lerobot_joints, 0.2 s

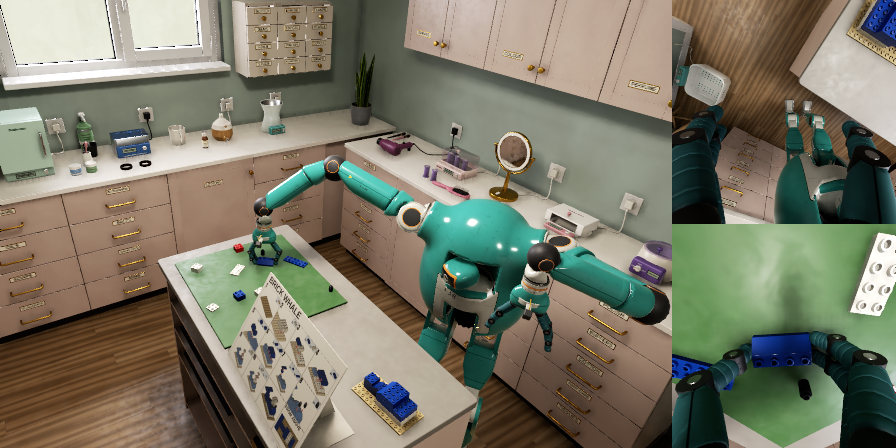R joints 42 116 -88 71 143 -54 17, 187 -757 26, 0 0 -100, 36 -93 0, 60, tips 0 -42 146, 12 35 147, -12 36 147. L joints 99 66 -50 111 -70 110 -18, 399 183 266, 0 0 -100, 0 -100 0, 126, tips 0 75 145, 12 -74 147, -12 -74 147. Torso joints 466. Base. Camera 1460 160 1105, -78 -38 -50, -46 89 5
{"right_j1.pos": 41.9, "right_j2.pos": 116.4, "right_j3.pos": -88.1, "right_j4.pos": 71.0, "right_j5.pos": 143.0, "right_j6.pos": -53.9, "right_j7.pos": 16.7, "right_grip.pos": 47, "right_thumb_x.pos": 0.0, "right_thumb_y.pos": -41.5, "right_thumb_z.pos": 145.5, "right_index_x.pos": 11.5, "right_index_y.pos": 35.3, "right_index_z.pos": 146.8, "right_middle_x.pos": -11.5, "right_middle_y.pos": 35.6, "right_middle_z.pos": 146.9, "left_j1.pos": 98.9, "left_j2.pos": 66.2, "left_j3.pos": -49.6, "left_j4.pos": 110.8, "left_j5.pos": -70.3, "left_j6.pos": 109.9, "left_j7.pos": -17.9, "left_grip.pos": 100, "left_thumb_x.pos": 0.0, "left_thumb_y.pos": 75.1, "left_thumb_z.pos": 145.4, "left_index_x.pos": 11.5, "left_index_y.pos": -74.0, "left_index_z.pos": 146.6, "left_middle_x.pos": -11.5, "left_middle_y.pos": -74.0, "left_middle_z.pos": 146.6, "t1.pos": 466.3, "forward.pos": 0.0, "left.pos": 0.0, "turn_left.pos": 0.0}

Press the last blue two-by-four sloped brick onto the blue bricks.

{"right_j1.pos": 41.9, "right_j2.pos": 116.4, "right_j3.pos": -88.1, "right_j4.pos": 71.0, "right_j5.pos": 143.0, "right_j6.pos": -53.8, "right_j7.pos": 16.7, "right_grip.pos": 34, "right_thumb_x.pos": 0.0, "right_thumb_y.pos": -13.7, "right_thumb_z.pos": 138.3, "right_index_x.pos": 11.5, "right_index_y.pos": 13.7, "right_index_z.pos": 141.5, "right_middle_x.pos": -11.5, "right_middle_y.pos": 13.9, "right_middle_z.pos": 141.5, "left_j1.pos": 98.9, "left_j2.pos": 66.2, "left_j3.pos": -49.6, "left_j4.pos": 110.8, "left_j5.pos": -70.3, "left_j6.pos": 109.9, "left_j7.pos": -17.9, "left_grip.pos": 100, "left_thumb_x.pos": 0.0, "left_thumb_y.pos": 75.1, "left_thumb_z.pos": 145.4, "left_index_x.pos": 11.5, "left_index_y.pos": -74.0, "left_index_z.pos": 146.6, "left_middle_x.pos": -11.5, "left_middle_y.pos": -74.0, "left_middle_z.pos": 146.6, "t1.pos": 466.3, "forward.pos": 0.0, "left.pos": 0.0, "turn_left.pos": 0.0}
